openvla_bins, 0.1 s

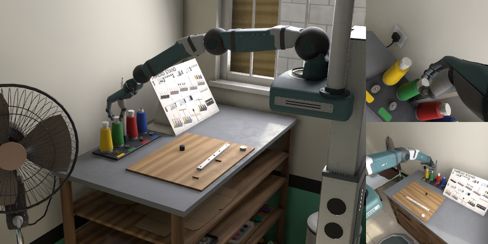R -279 -19 2129, -4 91 41, -92 -19 35, 18, tips 13 29 124, 24 61 124, 6 62 124. Base. Camera 846, 0 -94 -34

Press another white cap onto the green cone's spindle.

128 125 127 128 128 128 8 128 128 128 128 128 128 128 128 128 128 128 128
